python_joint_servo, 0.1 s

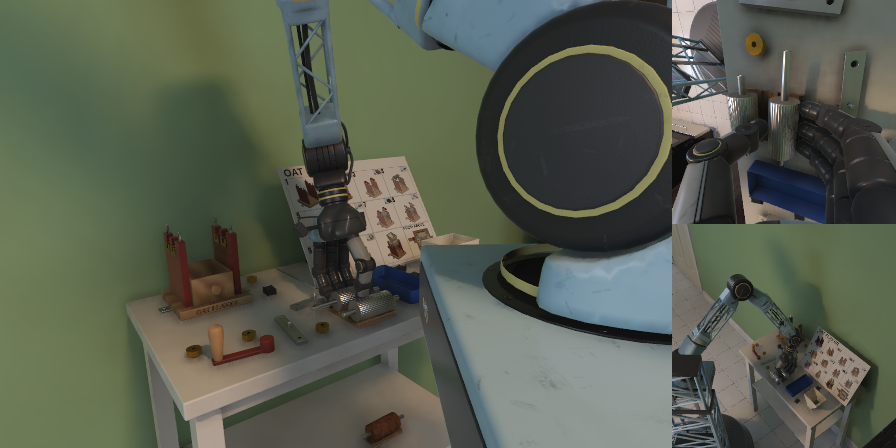R joints 48 45 -24 108 17 47 -30, 268 -520 837, -17 22 -96, 61 -74 -28, 39, tips 0 -33 175, 30 29 178, 0 29 178, -30 29 178. Torso joints 506. Base. Camera 216 295 1155, 9 -97 -22, -100 -9 -4
arm.servo_j([0.838, 0.794, -0.412, 1.881, 0.296, 0.814, -0.532])
arm.gripper.move(0.039)
arm.move_thumb(0.000, -0.033, 0.175)
arm.move_index(0.030, 0.029, 0.178)
arm.move_middle(0.000, 0.029, 0.178)
arm.move_ring(-0.030, 0.029, 0.178)
torso.move(0.506)
base.move(0.000, 0.000, 0.000)

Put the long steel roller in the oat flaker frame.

arm.gripper.move(0.036)
arm.move_thumb(0.000, -0.029, 0.174)
arm.move_index(0.030, 0.026, 0.178)
arm.move_middle(0.000, 0.027, 0.177)
arm.move_ring(-0.030, 0.026, 0.177)
